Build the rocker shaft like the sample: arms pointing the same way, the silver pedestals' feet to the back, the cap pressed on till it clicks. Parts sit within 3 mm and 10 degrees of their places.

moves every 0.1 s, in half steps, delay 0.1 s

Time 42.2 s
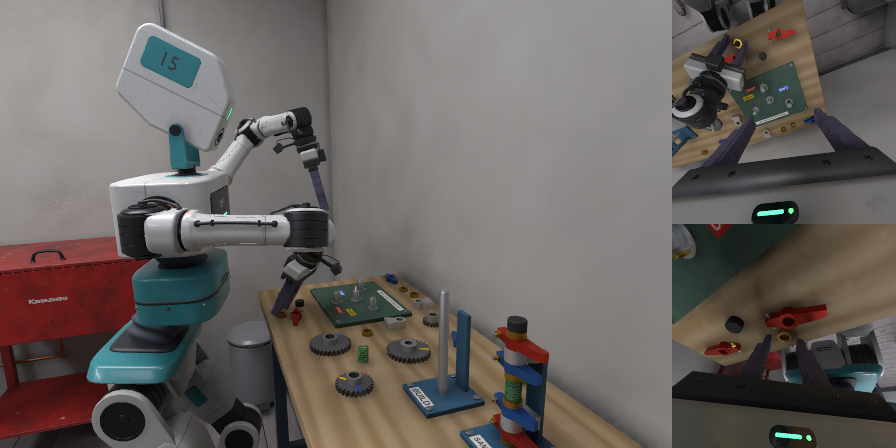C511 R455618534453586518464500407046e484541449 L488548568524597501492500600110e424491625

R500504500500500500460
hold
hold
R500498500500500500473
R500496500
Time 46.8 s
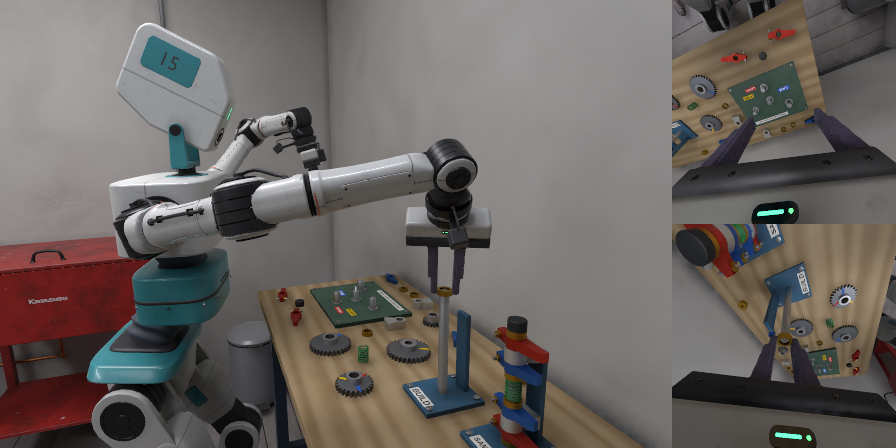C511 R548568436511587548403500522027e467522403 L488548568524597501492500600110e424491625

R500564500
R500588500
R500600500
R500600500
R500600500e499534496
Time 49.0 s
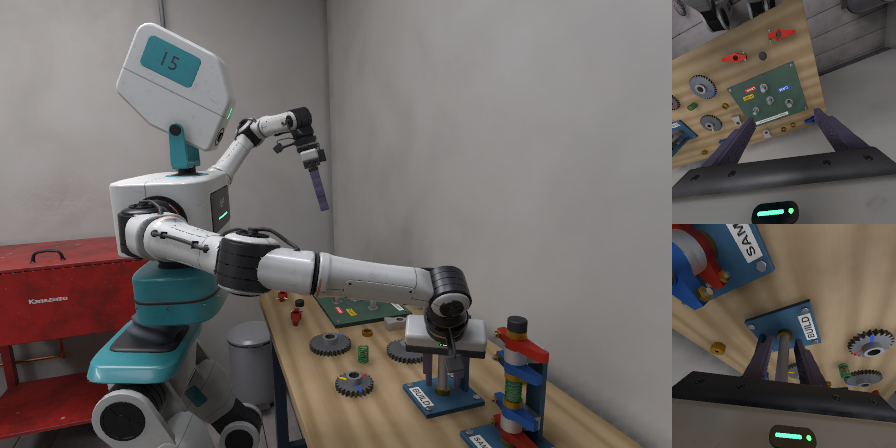C511 R548611435511587549402499522040e466540399 L488548568524597501492500600110e424491625

R473456439
R460468458
R447470508499494496500
R436468558498484491500
R432468590497470487500e459480469
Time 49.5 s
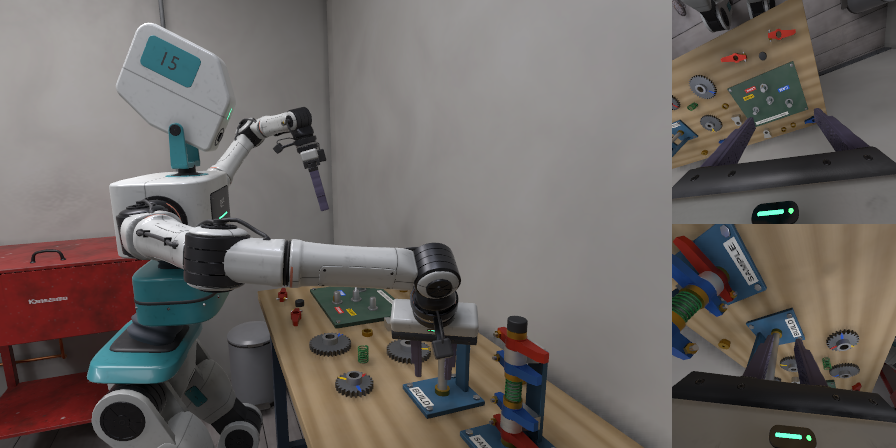C511 R537600428511587548402502519040e453535387 L488548568524597501492500600110e424491625

R432470603496458480509e471480480
R436472605495444473500
R441472604494434468500
R442474603495432465500
R442474600495430465500
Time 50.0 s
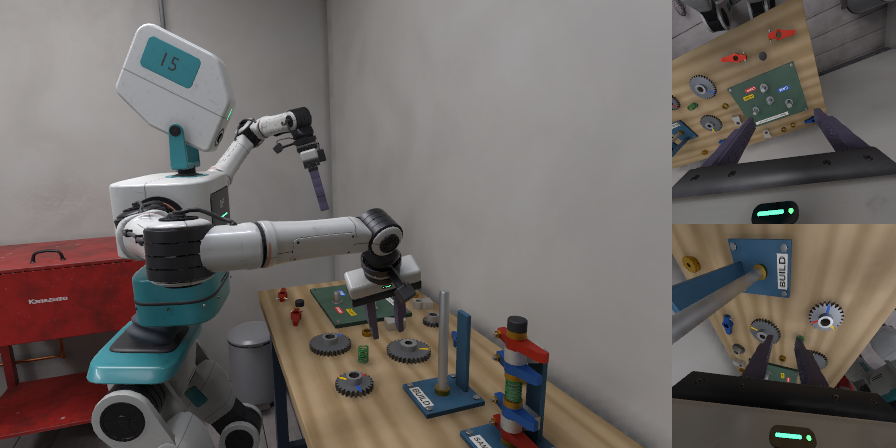C511 R520592456509587548408526471049e449532385 L488548568524597501492500600110e424491625

R443476597495430465500
R444478598496430467500e523484518
R441482598496432467500
R441486598497432466500
R442492600497430466500
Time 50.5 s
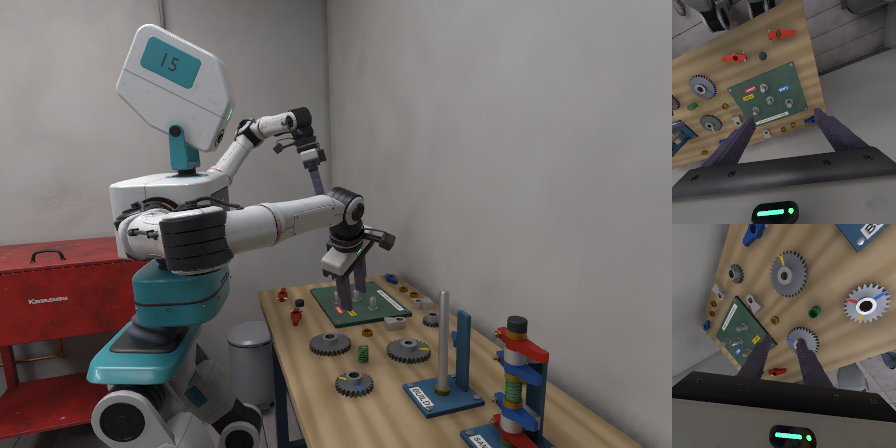C511 R504586483506587549458547422049e456529390 L488548568524597501492500600110e424491625

R442496600497430466500
R442500600497432466500
R441506598499432464500e550490560
R441510598499432464500e549486566
R443514597500432466500
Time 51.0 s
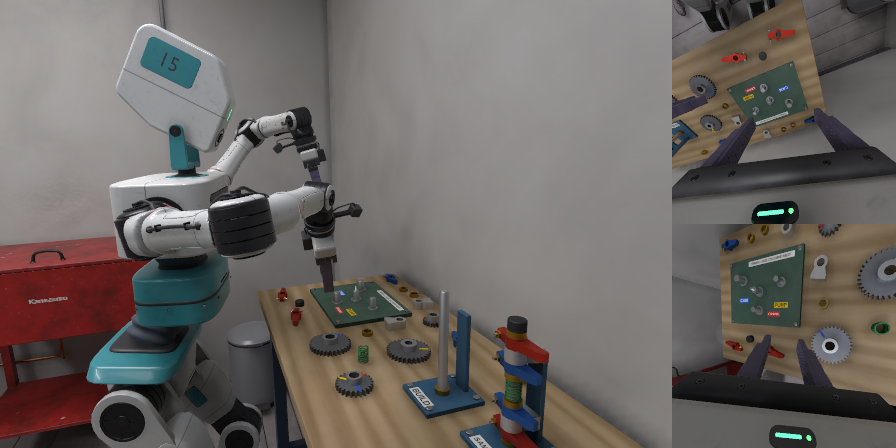C511 R488587510503587549531546417049e470526406 L488548568524597502492500600110e424491625

R443516597500432466500
R444518598501432463500
R443518597501432463500
R441518598502432465500e530498605
R441520601502436467500e522496614
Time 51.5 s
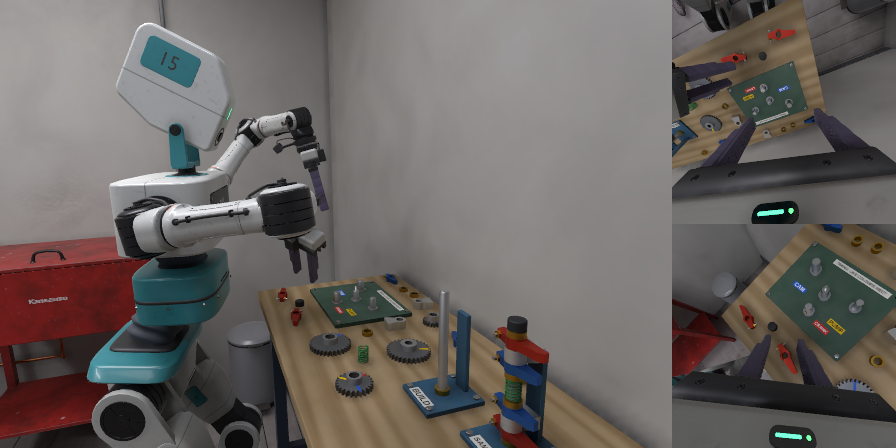C511 R472591537500587549587524457049e482526433 L488548568524597502492500600110e424491625

R439522605503442469500e513498619
R439526608502452475500
R442532600500466482500
R456544578501482489500
R471550550502492496500
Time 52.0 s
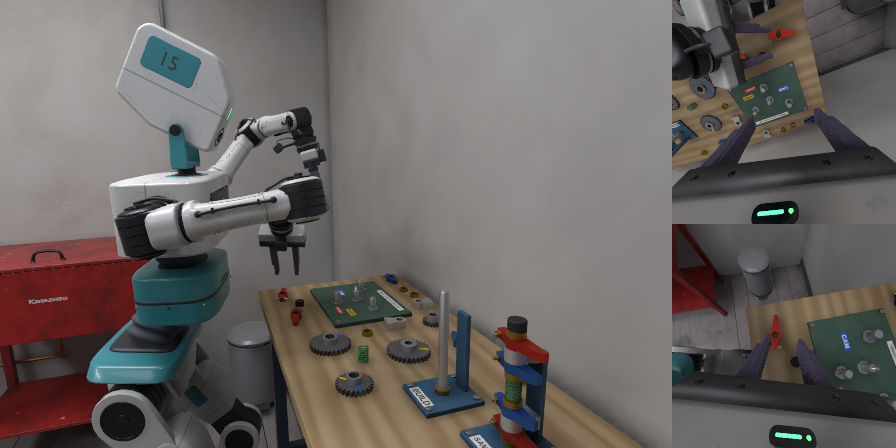C511 R456599566498587549600501502049e482528465 L488548568524597502492500600110e424491625

R489542522
R499530506
R503516500
R502506499
hold
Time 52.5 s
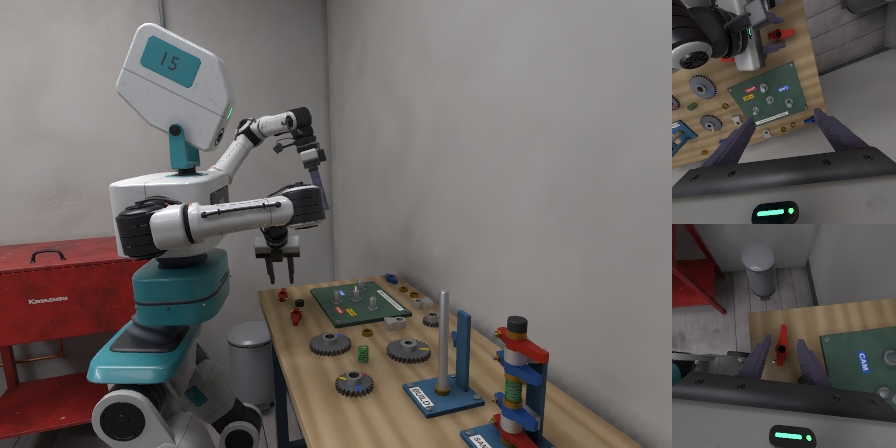C511 R453608570498587550600500504049e482532469 L488548568524597501492500600110e424491625

hold
hold
R500510500
R500524500
R500540500502502499500
R499546498
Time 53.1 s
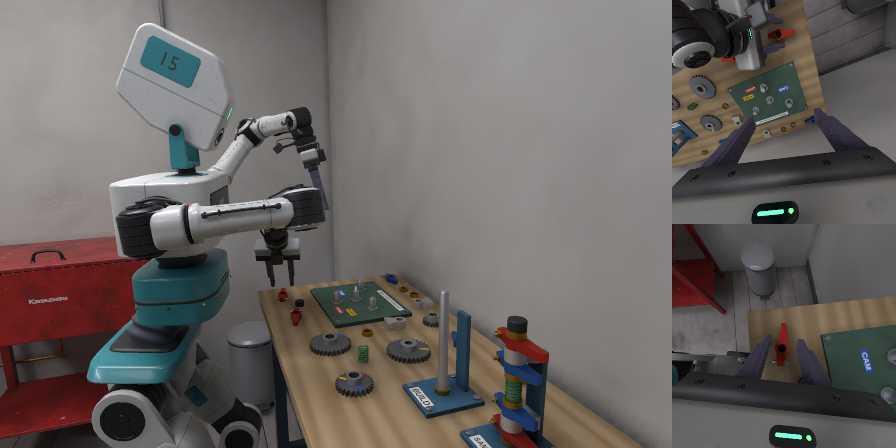C511 R453611570498587550600500503049e482535469 L488548568524597501492500600110e424491625

R499538498
R500524500500500500460
R497512500500500500460
R499504498500500500460
hold
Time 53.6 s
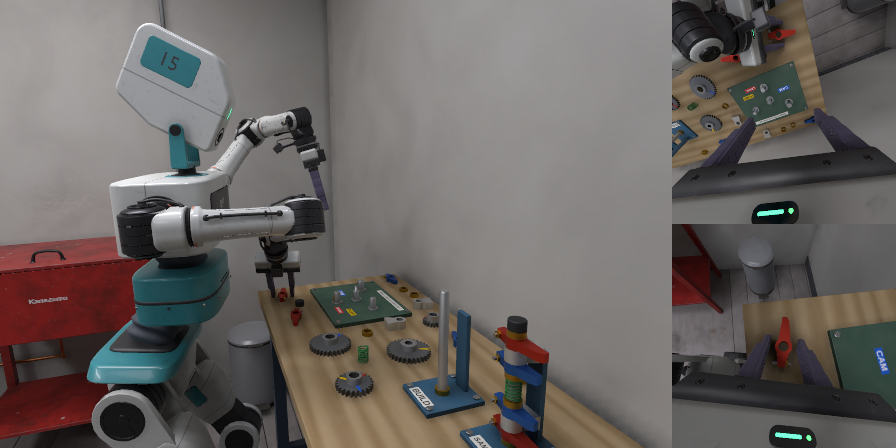C511 R453619570499586550600500502049e482539470 L488548568524597501492500600110e424491625

hold
R500500500500500500471
R500496500
R502480499
R506460495500502500500
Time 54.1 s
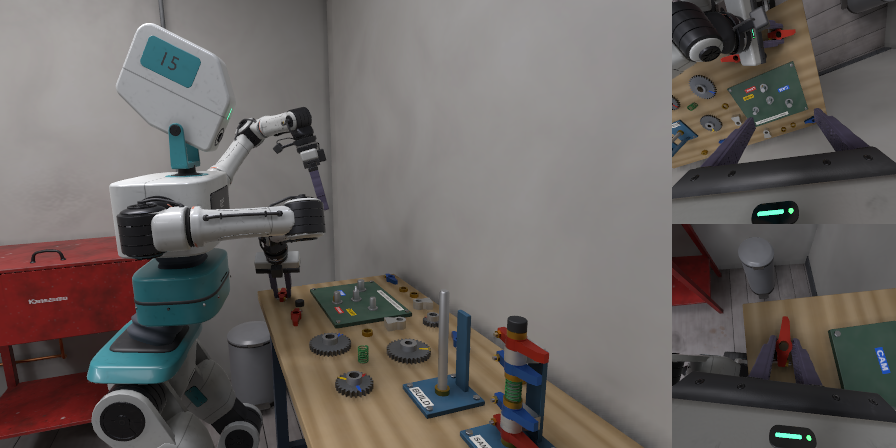C511 R453618570499586550600500502029e482538469 L488548568524597501492500600110e424491625

R524442470498508501500
R547428440500516500500
R563426419500528500500
R571432410498544501500
R574438407498558501500
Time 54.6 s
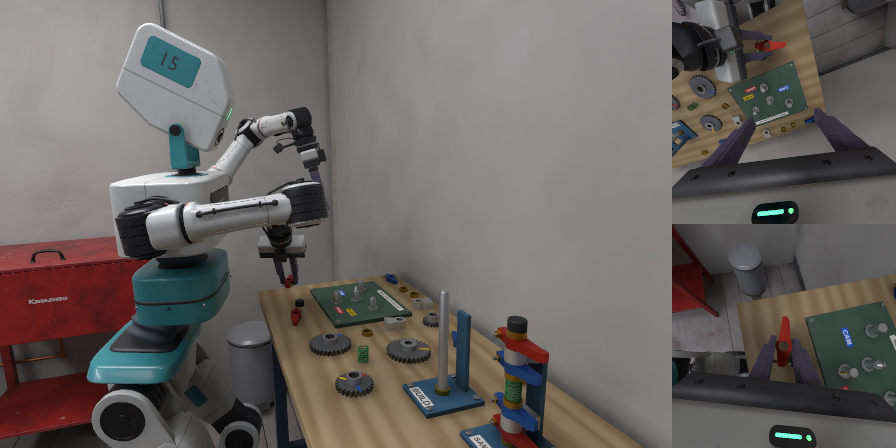C511 R464601556507586550599500485029e483525450 L488548568524597501492500600110e424491625

R574442407500568500500
R574444407499572498500
R574444407497572500500
R573444406498572501500e476452455
R571444404500574500500e474452459
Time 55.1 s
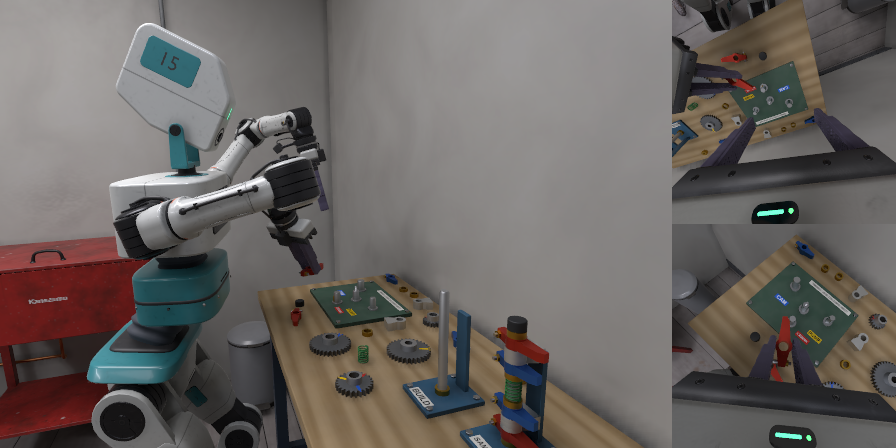C511 R484585530535587535571500429029e478513433 L488548568524597501492501600110e424491625

R571444404500574500500
R570444403498574501500
R569446401498574501500
R568448400499572498500
R566454398499572498500
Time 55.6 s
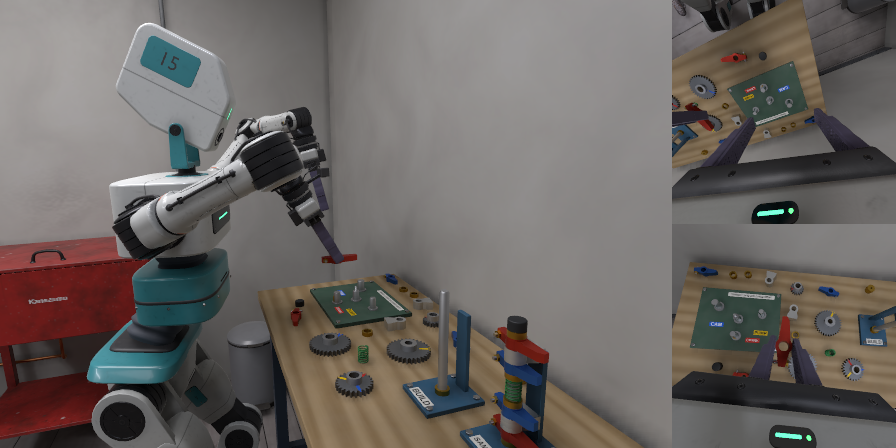C511 R502570504549587505509501400029e472504425 L488548568524597501492500600110e424491625

R566460398499572498500e484480490
R568466397499572498500e488484495
R565470397499572498500e495492497
R564478395500572500500e500498500
R564484395500570500500
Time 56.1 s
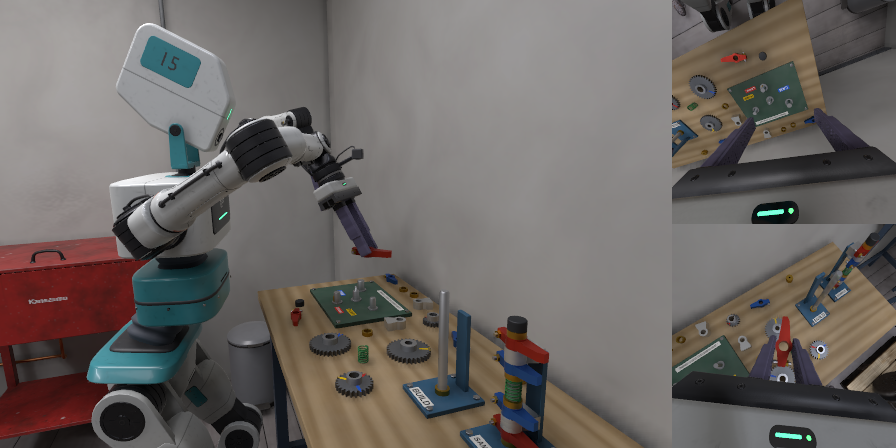C511 R520560475541587473444500417029e469502422 L488548568524597501492500600110e424491625

R567490393497568500500e505502512
R568494391497566500500e505496522
R571494392497554497500e508502516
R572498393497538497500e513516510
R565508407499522498500
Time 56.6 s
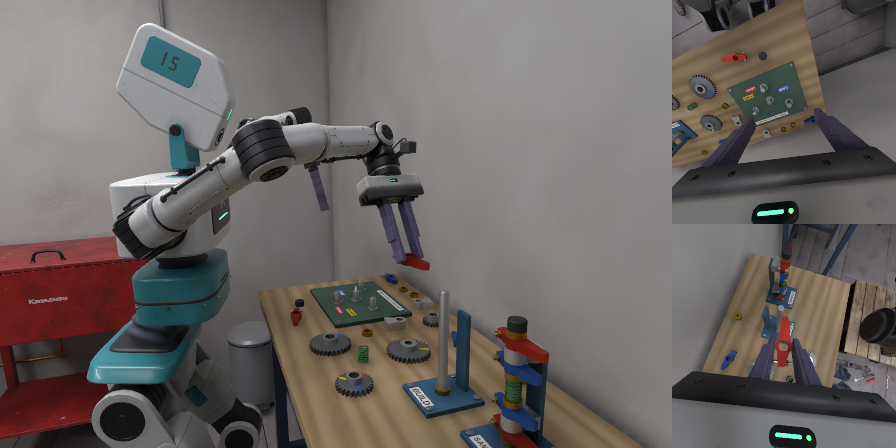C511 R539557446518587454407499463029e472503426 L488548568524597501492500600110e424491625

R555514426499510498500
R534520456
R513524487
R503516500
hold
